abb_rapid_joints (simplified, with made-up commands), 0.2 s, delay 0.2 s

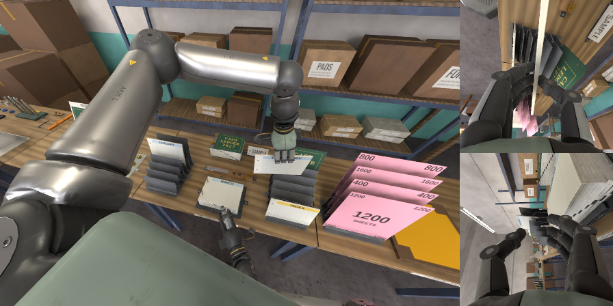R joints 23 13 -116 84 65 -6 -152, 349 163 127, 71 71 -5, 0 -7 -100, 35, tips 0 -27 145, 23 26 147, 0 26 147, -23 25 147. L joints 108 20 -104 97 -67 12 10, 554 5 370, 12 -20 -97, 94 34 4, 0, tips 0 9 143, 23 -8 147, 0 -8 147, -23 -9 146. Torso joints 935. Base. Camera 127 32 819, 60 27 -75, 41 -91 0
T_ROB_R: MoveAbsJ [23.3,13.3,-115.7,84.3,64.7,-6.3,-151.9], v10, fine, tool0;
T_ROB_R: g_MoveTo 35.3;
T_ROB_R: Set_thumb [0.0,-27.0,144.7];
T_ROB_R: Set_index [23.0,26.5,146.7];
T_ROB_R: Set_middle [0.0,26.0,146.7];
T_ROB_R: Set_ring [-23.0,25.4,146.8];
T_ROB_L: MoveAbsJ [108.5,19.6,-104.2,97.1,-66.8,11.9,9.6], v10, fine, tool0;
T_ROB_L: g_MoveTo 0.0;
T_ROB_L: Set_thumb [0.0,9.0,143.4];
T_ROB_L: Set_index [23.0,-7.9,147.1];
T_ROB_L: Set_middle [0.0,-8.3,147.1];
T_ROB_L: Set_ring [-23.0,-9.1,146.4];
Set_torso [934.5];
Set_base [0.0,0.0,0.0];

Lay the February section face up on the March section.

T_ROB_R: MoveAbsJ [28.8,18.9,-120.3,82.9,65.0,10.1,-146.6], v150, fine, tool0;
T_ROB_R: Set_thumb [0.0,-27.2,144.8];
T_ROB_R: Set_index [23.0,25.5,146.7];
T_ROB_R: Set_middle [0.0,26.2,146.8];
T_ROB_R: Set_ring [-23.0,25.2,146.8];
T_ROB_L: MoveAbsJ [106.2,32.8,-101.8,99.4,-66.8,24.8,10.3], v300, fine, tool0;
T_ROB_L: Set_thumb [0.0,-10.1,133.3];
T_ROB_L: Set_index [23.0,6.8,139.9];
T_ROB_L: Set_middle [0.0,9.5,137.4];
T_ROB_L: Set_ring [-23.0,4.9,139.3];
Set_torso [935.5];
Set_base [-0.1,0.0,0.0];
